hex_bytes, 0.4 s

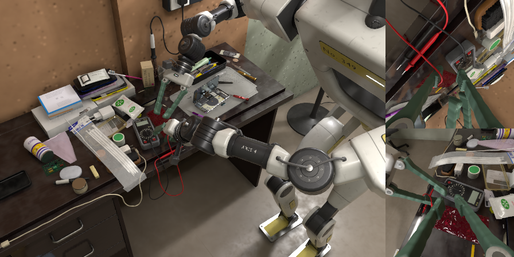R -99 897 895, -42 65 -64, -84 -2 54, 22. L -95 942 834, -47 68 56, -78 -62 10, 31. Camera 982, 1 74 68, 100 -1 0

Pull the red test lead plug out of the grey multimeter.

6ED6638358F1739752D2981180D8017EF7F380CBFF
